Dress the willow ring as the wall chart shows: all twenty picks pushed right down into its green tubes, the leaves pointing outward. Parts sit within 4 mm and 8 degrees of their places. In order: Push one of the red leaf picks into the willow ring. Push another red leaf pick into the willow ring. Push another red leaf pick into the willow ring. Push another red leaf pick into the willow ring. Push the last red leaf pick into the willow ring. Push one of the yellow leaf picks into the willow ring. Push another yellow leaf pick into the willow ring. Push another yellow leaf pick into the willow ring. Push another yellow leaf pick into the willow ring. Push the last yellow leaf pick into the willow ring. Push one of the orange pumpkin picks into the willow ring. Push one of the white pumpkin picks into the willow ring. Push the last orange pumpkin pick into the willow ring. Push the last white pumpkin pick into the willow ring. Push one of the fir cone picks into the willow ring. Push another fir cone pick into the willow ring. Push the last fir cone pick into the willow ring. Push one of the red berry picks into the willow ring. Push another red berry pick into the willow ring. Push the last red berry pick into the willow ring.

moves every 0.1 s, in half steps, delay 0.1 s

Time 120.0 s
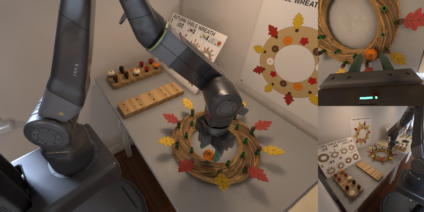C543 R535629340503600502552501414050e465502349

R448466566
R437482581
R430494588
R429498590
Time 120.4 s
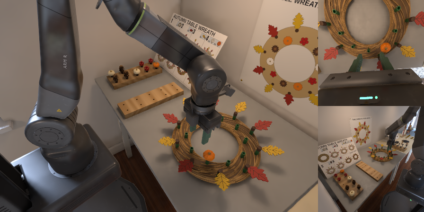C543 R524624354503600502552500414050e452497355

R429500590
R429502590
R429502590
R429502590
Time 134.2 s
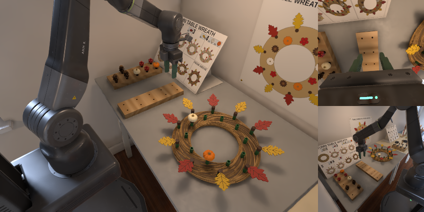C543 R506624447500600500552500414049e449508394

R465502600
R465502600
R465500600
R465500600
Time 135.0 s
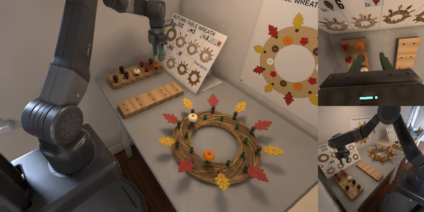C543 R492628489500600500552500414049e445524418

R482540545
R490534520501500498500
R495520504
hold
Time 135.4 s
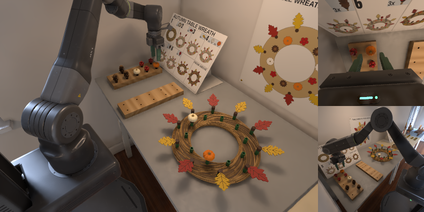C543 R491633493500600500552500414049e444530423

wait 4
R497502498
hold
hold
hold
R497520501
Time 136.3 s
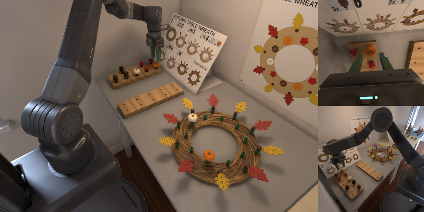C543 R491633493500600500552500414049e444529423

R496540502
R496550502
R497546501
R497534501
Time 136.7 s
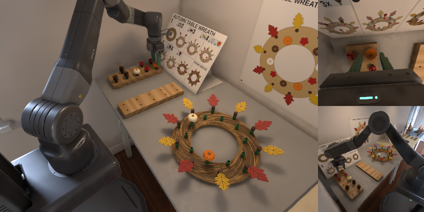C543 R491642493500600500552500414049e445534426

R497522501
hold
hold
hold
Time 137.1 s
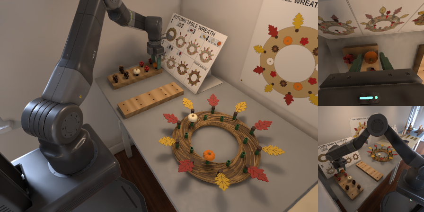C543 R491645494500600500552500414049e446535427

R497502501500500500460
R497502501500500500460
R497502498500500500460
R497500498500500500460
hold
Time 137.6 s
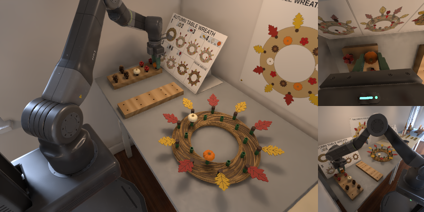C543 R491645493500600501552501414036e446535427

R497502501
hold
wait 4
R496490500
R496478500
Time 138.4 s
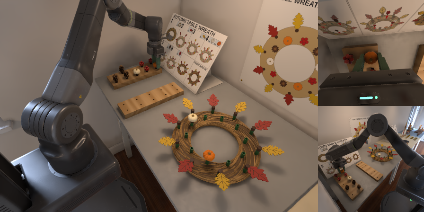C543 R491644494500600500552501414036e446534427

R497464501
R498454499
R502436492
R508426484
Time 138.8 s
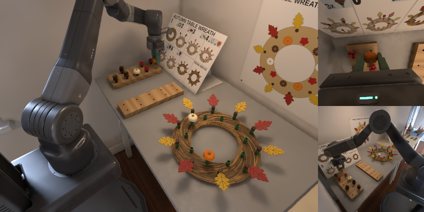C543 R491634493500600501552501414036e445530423

R520422463
R534430441
R548452421
R553478413
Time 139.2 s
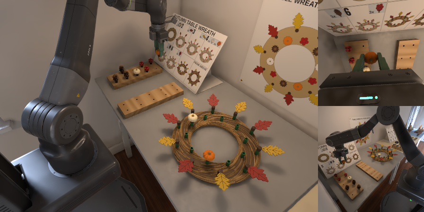C543 R500619479500600501552501414036e446520412

R556494408
R555500407498500499500
R556502405
R557502406
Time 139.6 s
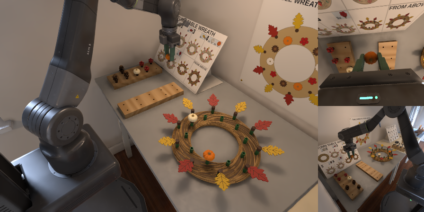C543 R512619461500600501552501415036e452514402

R557500406
R555500407
R555500407
R557502406
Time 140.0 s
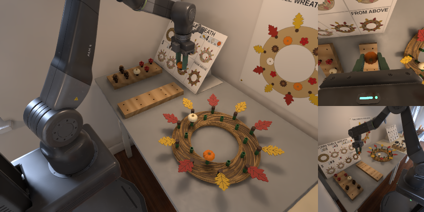C543 R526619438500600501552501415036e457510392

R557502406
R557500406
R556498408
R555500407
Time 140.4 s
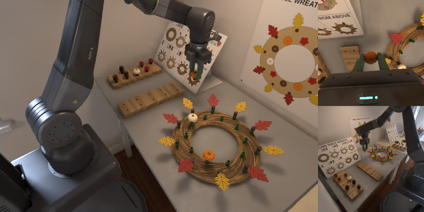C543 R538618421500600501552501415036e464509384

R555502407
R557502406
R556506408
R554514411
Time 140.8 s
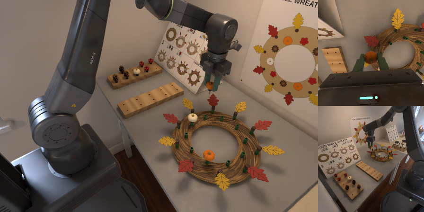C543 R551619400500600501552501415036e471510376

R545538422
R535558439
R518556467
R505542489
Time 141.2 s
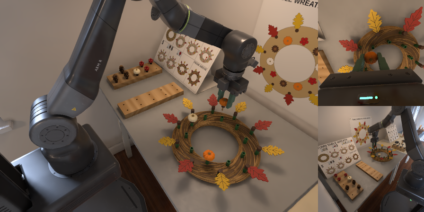C543 R560630387499600500552501415036e480515372

R498522499
hold
hold
hold
hold
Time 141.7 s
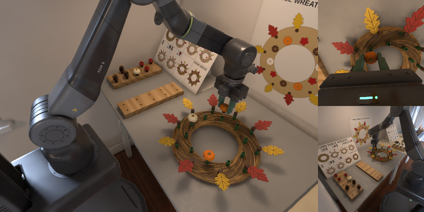C543 R560632387500600500552500414036e481516373

hold
R496498502
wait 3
R497502501
R496506500
R496510500
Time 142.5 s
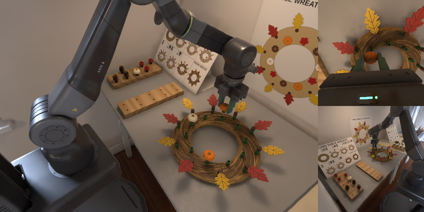C543 R560632387500600500552500414036e481517373

R496512500
R497512501
R497510501
R496510500
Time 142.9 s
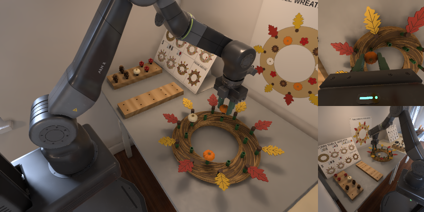C543 R560634387500600500552500414036e482518373

R495510501
R495510501
R497510501
R497510501
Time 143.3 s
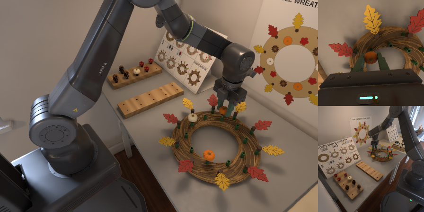C543 R559636387500600500552500414036e483518374

R497510501
R497510501
R496512500
R496510500500500500513
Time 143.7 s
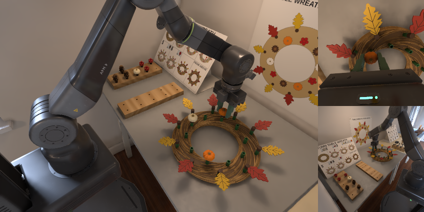C543 R560638387500600500552500414036e484519374

hold
hold
hold
hold
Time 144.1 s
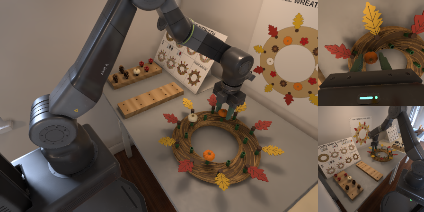C543 R560639387500600500552500415049e485520374

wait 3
R497490501
R497478501
R497464501
R493454503
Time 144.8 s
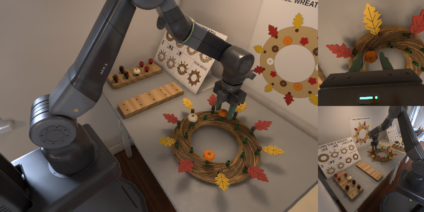C543 R560636387500600500552500415049e483518374

R480450518
R460452534
R441466555
R428480568
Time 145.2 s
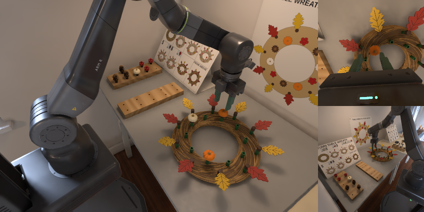C543 R552625394500600500552500415049e474512374

R420494573
R417498574
R419500575
R419502575
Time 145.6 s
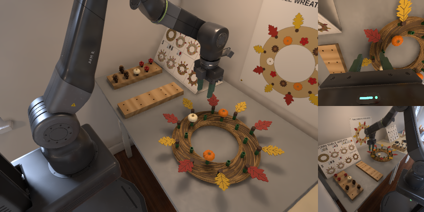C543 R538624408500600500552500415049e464508380

R419502575
R419500575
R419500575
R419500575
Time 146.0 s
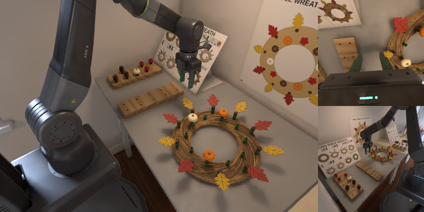C543 R521624424500600500552500414049e454506386

R419502575
R419502575
R420502573
R420500573
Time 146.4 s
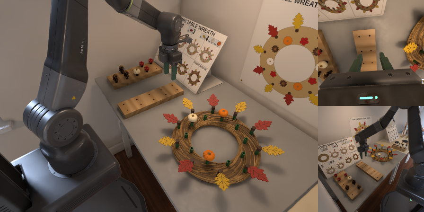C543 R504624440500600500552500414049e446506392

R419500575
R419502575
R419502575500500500500
R419502575
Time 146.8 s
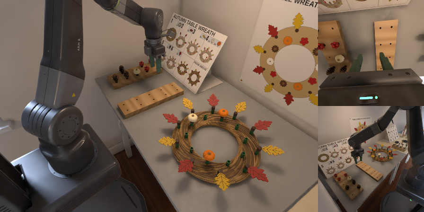C543 R487624456500600500552500414049e439507398

R419504575
R423508572
R429524567
R438540556
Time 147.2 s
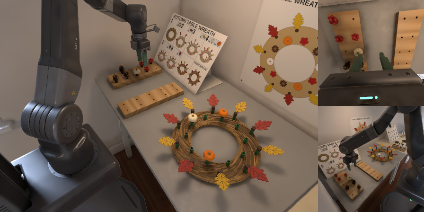C543 R471625471500600500552499414049e432511407

R460542534
R482534515
R495520501
hold
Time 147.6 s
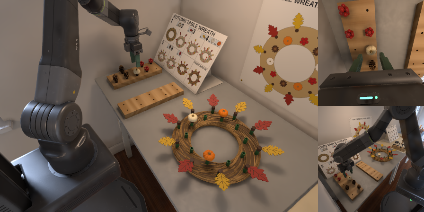C543 R464633477500600500552500414049e430515413

hold
R497500501
R497504501
R497520501
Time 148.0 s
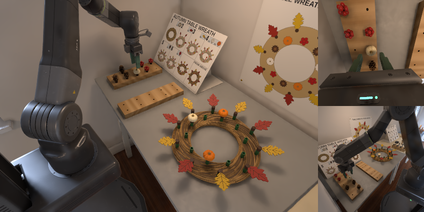C543 R464633477500600500552500415049e430515413

R498538499
R498546499
R498546499
R497536501
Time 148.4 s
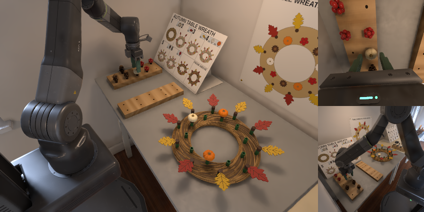C543 R464642477500600500552500415049e431519417

R497522501
R497510501
hold
hold
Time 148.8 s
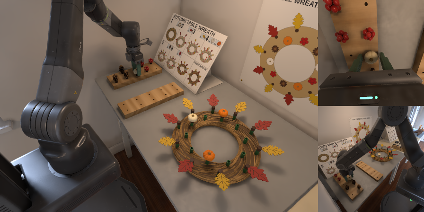C543 R464645477500600500552500415049e431521418

R497502501500500500460
R497502501500500500460
R497502498500500500460
hold
R497502501500500500463
hold
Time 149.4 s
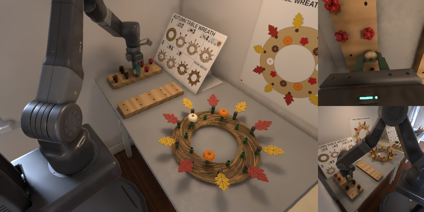C543 R464645477500600500552500415036e432521418

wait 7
R498502499
hold
hold
hold
